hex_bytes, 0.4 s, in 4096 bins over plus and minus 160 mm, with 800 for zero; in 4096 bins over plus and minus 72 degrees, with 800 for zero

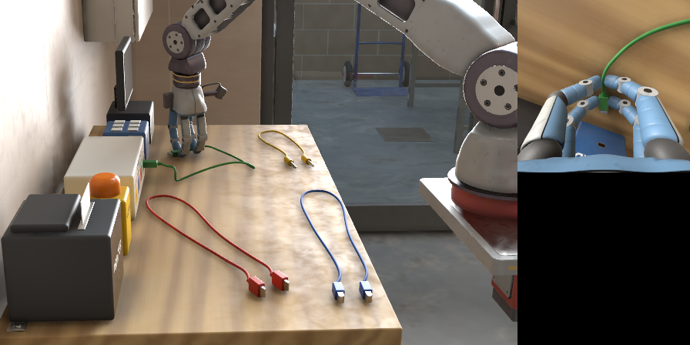R -151 521 1678, -2 99 11, 44 11 -89, 1, tips 18 -9 144, 18 8 144, -18 13 145, -18 -14 146. Base. Camera 536, 0 32 95, 100 -1 0

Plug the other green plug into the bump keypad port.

7F37F980E7977E07FADC780B7088788009538AD8009328A38006C48A1800800800
